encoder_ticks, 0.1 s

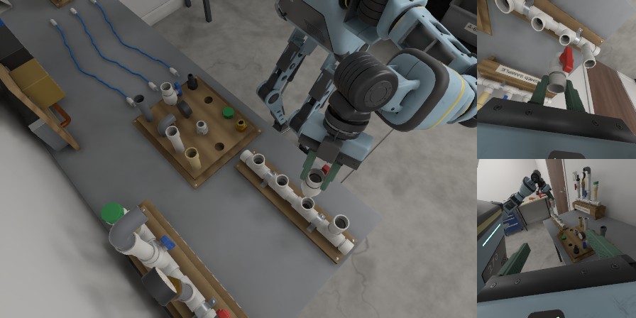R joints 53 41 17 127 -62 82 -22, 392 -231 1147, 20 96 -18, 98 -21 -1, 110. L joints 120 76 -66 104 -102 97 -135, 515 487 1089, 41 15 -90, -35 94 0, 32. Torso joints 397. Base. Camera 754 592 1637, -24 -38 -89, -79 61 -5
2654,2519,2242,3490,1337,2979,1799,110,3412,2908,1292,3227,884,3154,508,32,397,0,0,2048

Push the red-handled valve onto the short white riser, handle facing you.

2654,2519,2242,3490,1337,2979,1799,110,3409,2949,1307,3171,889,3144,414,0,397,0,0,2048
